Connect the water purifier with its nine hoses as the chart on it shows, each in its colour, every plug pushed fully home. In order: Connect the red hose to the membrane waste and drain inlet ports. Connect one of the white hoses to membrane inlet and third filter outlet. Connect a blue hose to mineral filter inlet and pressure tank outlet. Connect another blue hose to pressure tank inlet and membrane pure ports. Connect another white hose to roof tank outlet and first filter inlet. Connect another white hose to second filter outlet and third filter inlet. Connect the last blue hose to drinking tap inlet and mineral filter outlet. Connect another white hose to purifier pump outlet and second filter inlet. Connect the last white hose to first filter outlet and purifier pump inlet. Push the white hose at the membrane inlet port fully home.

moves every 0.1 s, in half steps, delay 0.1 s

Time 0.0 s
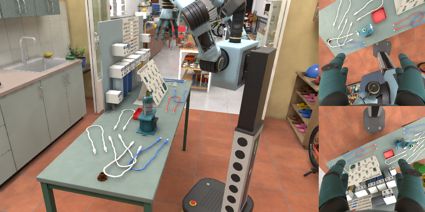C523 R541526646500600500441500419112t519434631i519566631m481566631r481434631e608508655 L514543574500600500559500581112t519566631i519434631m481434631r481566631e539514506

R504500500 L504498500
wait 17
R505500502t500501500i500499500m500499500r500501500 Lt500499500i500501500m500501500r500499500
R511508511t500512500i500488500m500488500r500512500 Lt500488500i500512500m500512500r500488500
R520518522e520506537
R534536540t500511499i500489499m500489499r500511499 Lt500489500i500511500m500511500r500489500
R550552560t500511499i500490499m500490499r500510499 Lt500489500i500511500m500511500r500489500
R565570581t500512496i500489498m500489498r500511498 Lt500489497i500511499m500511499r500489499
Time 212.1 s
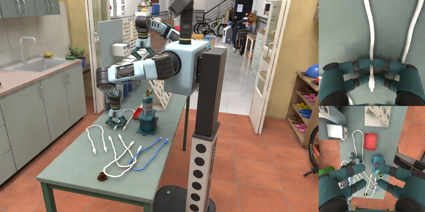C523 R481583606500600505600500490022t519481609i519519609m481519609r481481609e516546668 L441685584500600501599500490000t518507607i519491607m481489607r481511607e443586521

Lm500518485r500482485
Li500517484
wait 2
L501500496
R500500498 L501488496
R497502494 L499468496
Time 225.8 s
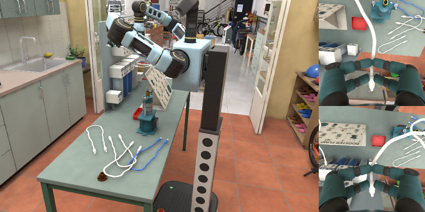C523 R472565636499600500488500401000t519493606i519507607m481510606r481489607e528536682 L443565596499600500486500401000t519507607i519493606m481489607r481510607e461534525

B499495503
B499493504
B499492505
B498492505
B498491506
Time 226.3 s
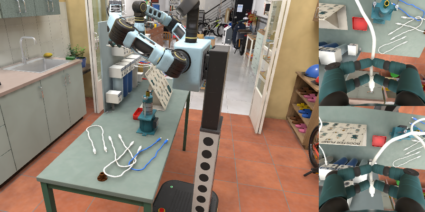C523 R473565638499600500489500401000t519493606i519507607m481510606r481489607e528536684 L444565597499600500488500401000t519507607i519493606m481489607r481510607e463533526

B498491506
B498490507
B498490507
B498490507
B498490506
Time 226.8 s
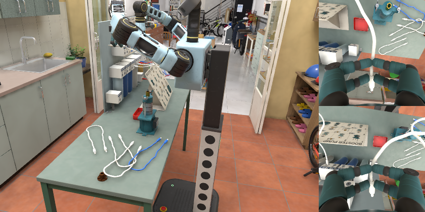C523 R474565640499600500492500400000t519493606i519507607m481510606r481489607e528536688 L446565598499600500490500400000t519507607i519493606m481489607r481510607e467534528

B499490506
B499491506
B499493505
B498494504
B499494503
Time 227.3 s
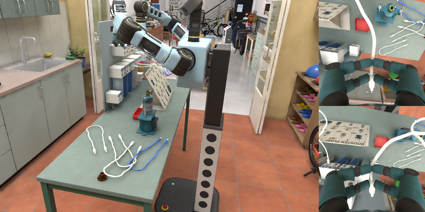C523 R474565643499600500494500400000t519493606i519507607m481510606r481489607e527536692 L448565601499600500492500400000t519507607i519494606m481489607r481510607e470534531

B499495503
hold
hold
B500499501
B500498502
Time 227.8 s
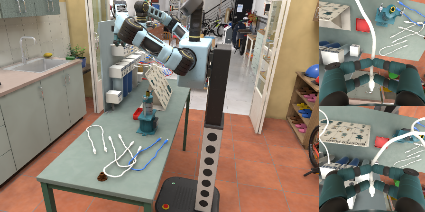C523 R475565644499600500495500400000t519493606i519507607m481510606r481489607e527536693 L449565602499600500493500400000t519507607i519494606m481489607r481510607e472534532

B499497502
B499496502
B499494504
B499493505
B498492505
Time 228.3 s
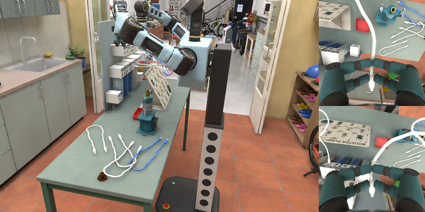C523 R475565644499600500496500400000t519493606i519507607m481510606r481489607e527536695 L449565602499600500494500400000t519507607i519494606m481489607r481510607e473533532

B498491505
B498490506
B499490507
B498490507
B498490507
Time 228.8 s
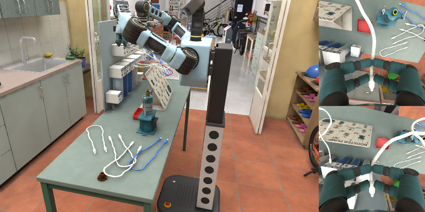C523 R476565647499600500498500400000t519493606i519507607m481510606r481489607e527536698 L451565604499600500496500400000t519507607i519494606m481489607r481510607e476534535

B498490506
B498491506
B498491506
B499492505
B499493505
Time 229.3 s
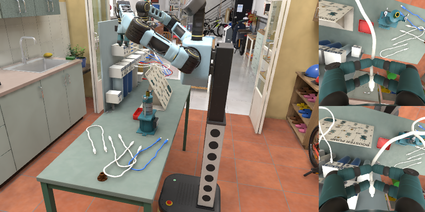C523 R477565650499600500500500400000t519493606i519507607m481510606r481489607e526536702 L453565606499600500499500400000t519507608i519494606m481489607r481510607e480534538

B499494504
B499495503
hold
B500499501
hold
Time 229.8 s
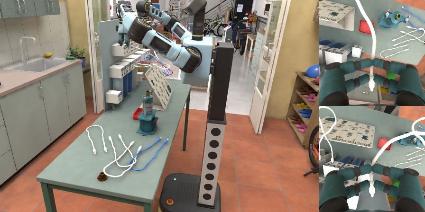C523 R477565652499600500502500400000t519493606i519507607m481510606r481489607e526536704 L454565607499600500500500400000t519507607i519494606m481489607r481510607e482534539

B500498501
B499497502
B499496503
B499495503
B499493504
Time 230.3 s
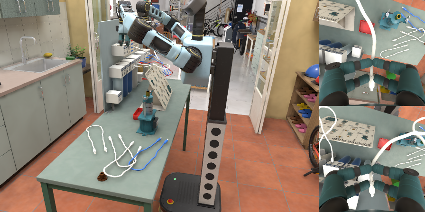C523 R477565652499600500502500400000t519493606i519507607m481510606r481489607e526536705 L454565607499600500501500400000t519507607i519494606m481489607r481510607e482534540

B498492505
B498492506
B498491506
B499490506
B498490507
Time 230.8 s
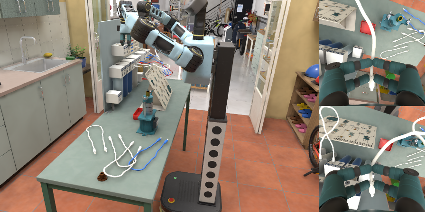C523 R478565654499600500504500400000t519493606i519507607m481510606r481489607e525536708 L456565609499600500503500400000t519507608i519494606m481489607r481510607e485534542

B498490507
B498490507
B498490506
B498490506
B499491506
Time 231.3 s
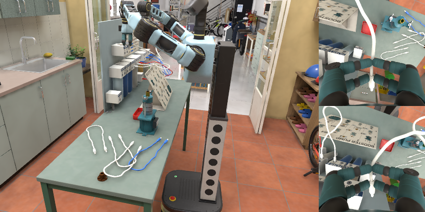C523 R478565657499600500507500400000t519493606i519507607m481510606r481489607e525536712 L457565612499600500505500400000t519507608i519494606m481489607r481510607e489534545

B499492505
B499493504
B499495504
B499496503
B499497502
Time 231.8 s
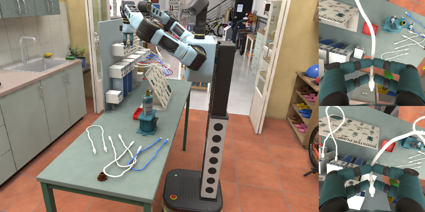C523 R479565659499600500509500400000t519493606i519507607m481510606r481489607e524536715 L458565614499600500507500400000t519507608i519494606m481489607r481510607e491534547

hold
B500499501
B500498501
B499497501
B499496502
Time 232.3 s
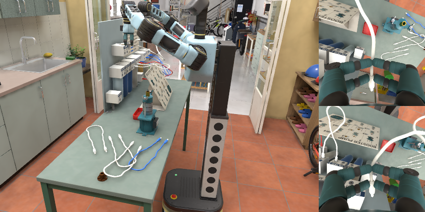C523 R479565659499600500509500400000t519493606i519507607m481510606r481489607e524536716 L459565614499600500508500400000t519507608i519494606m481489607r481510607e492534548

B499495504
B499494505
B499492505
B498491505
B498491506
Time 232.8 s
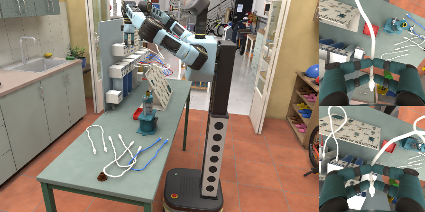C523 R479565661499600500510500401000t519493606i519507608m481510606r481489607e523536718 L460565615499600500509500400000t519507608i519494606m481489607r481510607e494533550

B498491506
Rt500511491 B498490507
B498489507
B498490507
B498490506
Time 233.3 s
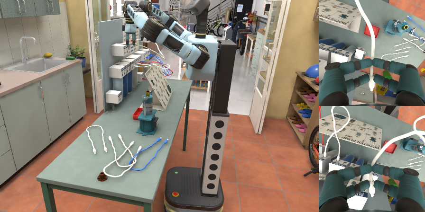C523 R480565664499600500513500401000t519493606i519507608m481510606r481489607e522536722 L462565617499600500511500401000t519507608i519494606m481489607r481510607e497534553

B499491506
B499492506
B499492505
B498493504
B499495503
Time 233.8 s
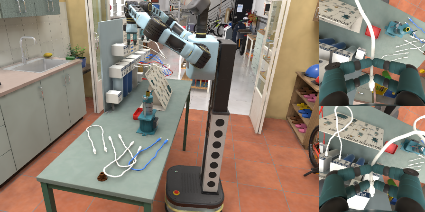C523 R480565667499600500515500401000t519493606i519507608m481510606r481489607e521536726 L463565620499600500513500401000t519507608i519494606m481489607r481510607e499534556

B499496503
hold
hold
B500499500
B500498501
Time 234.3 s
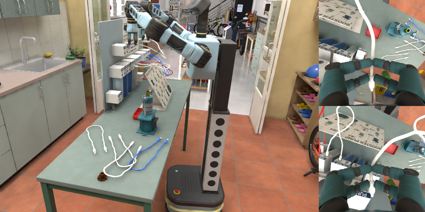C523 R480565668499600500516500401000t519493606i519507608m481510606r481489607e521536727 L463565621499600500514500401000t519507608i519494606m481489607r481510607e501534557

B500497502
B499495503
B499494504
B499493505
B498492505
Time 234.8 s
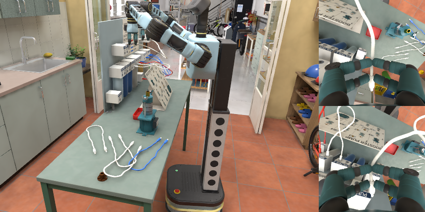C523 R480565669499600500517500401000t519493606i519507608m481510606r481489607e520536729 L464565621499600500515500401000t519507608i519494606m481489607r481510607e502534558

B498491506
B498491506
B498490506
B498490506
B498490507
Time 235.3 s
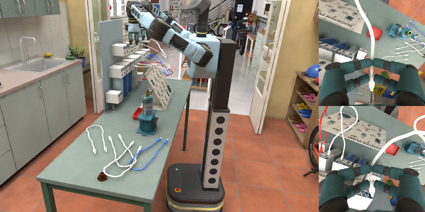C523 R480565671499600500519500402000t519493606i519507608m481510606r481489607e520536732 L465565624499600500517500402000t519507608i519494606m481489607r481510607e504533562

B498490507
B498490506
B499491506
B499492506
B499492505
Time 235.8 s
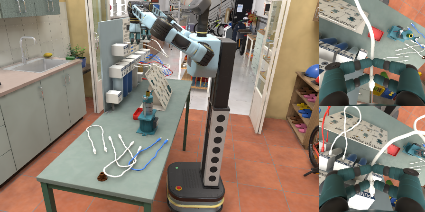C523 R481565674499600500521500402000t519493606i519507608m481510606r481489607e518536736 L467565626499600500520500402000t519507608i519494606m481489607r481510607e507534565

B498493504
B499495504
B499496503
hold
hold
